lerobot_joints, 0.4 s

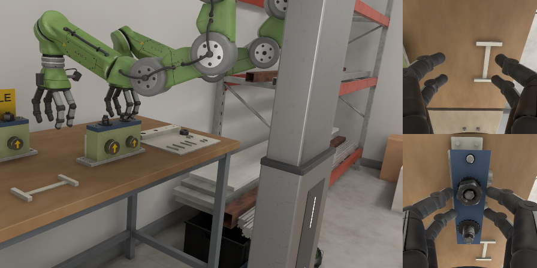R joints -32 15 41 52 127 139 -24, 510 73 145, 0 0 -100, -100 -6 0, 44, tips 19 -30 147, 18 30 147, -18 29 147, -18 -29 147. L joints 21 -5 59 61 115 154 95, 487 352 164, -1 0 -100, -100 -1 1, 70, tips 18 43 146, 18 -43 146, -18 -43 146, -18 43 147. Torso joints 832. Base. Camera -428 957 426, 54 -80 -25, -81 -58 9
{"right_j1.pos": -32.2, "right_j2.pos": 15.3, "right_j3.pos": 41.4, "right_j4.pos": 51.8, "right_j5.pos": 126.8, "right_j6.pos": 139.0, "right_j7.pos": -24.4, "right_grip.pos": 35, "right_thumb_x.pos": 18.7, "right_thumb_y.pos": -29.9, "right_thumb_z.pos": 146.6, "right_index_x.pos": 18.4, "right_index_y.pos": 30.0, "right_index_z.pos": 146.6, "right_middle_x.pos": -18.4, "right_middle_y.pos": 29.0, "right_middle_z.pos": 146.7, "right_ring_x.pos": -18.4, "right_ring_y.pos": -28.9, "right_ring_z.pos": 146.8, "left_j1.pos": 20.8, "left_j2.pos": -5.1, "left_j3.pos": 58.6, "left_j4.pos": 61.3, "left_j5.pos": 115.0, "left_j6.pos": 153.7, "left_j7.pos": 94.9, "left_grip.pos": 55, "left_thumb_x.pos": 18.4, "left_thumb_y.pos": 43.0, "left_thumb_z.pos": 146.2, "left_index_x.pos": 18.4, "left_index_y.pos": -42.8, "left_index_z.pos": 146.3, "left_middle_x.pos": -18.4, "left_middle_y.pos": -42.7, "left_middle_z.pos": 146.3, "left_ring_x.pos": -18.4, "left_ring_y.pos": 42.9, "left_ring_z.pos": 146.8, "t1.pos": 831.9, "forward.pos": 0.0, "left.pos": 0.0, "turn_left.pos": 0.0}

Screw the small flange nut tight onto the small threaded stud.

{"right_j1.pos": -32.2, "right_j2.pos": 8.0, "right_j3.pos": 52.7, "right_j4.pos": 46.4, "right_j5.pos": 128.8, "right_j6.pos": 136.4, "right_j7.pos": -75.6, "right_grip.pos": 35, "right_thumb_x.pos": 18.7, "right_thumb_y.pos": -30.3, "right_thumb_z.pos": 146.5, "right_index_x.pos": 18.4, "right_index_y.pos": 30.0, "right_index_z.pos": 146.6, "right_middle_x.pos": -18.4, "right_middle_y.pos": 29.2, "right_middle_z.pos": 146.8, "right_ring_x.pos": -18.4, "right_ring_y.pos": -29.2, "right_ring_z.pos": 146.9, "left_j1.pos": 20.7, "left_j2.pos": -5.1, "left_j3.pos": 58.5, "left_j4.pos": 61.3, "left_j5.pos": 115.0, "left_j6.pos": 153.7, "left_j7.pos": 95.0, "left_grip.pos": 55, "left_thumb_x.pos": 18.4, "left_thumb_y.pos": 43.1, "left_thumb_z.pos": 146.2, "left_index_x.pos": 18.4, "left_index_y.pos": -42.7, "left_index_z.pos": 146.3, "left_middle_x.pos": -18.4, "left_middle_y.pos": -43.0, "left_middle_z.pos": 146.3, "left_ring_x.pos": -18.4, "left_ring_y.pos": 43.7, "left_ring_z.pos": 146.8, "t1.pos": 831.9, "forward.pos": 0.2, "left.pos": 0.0, "turn_left.pos": 0.0}
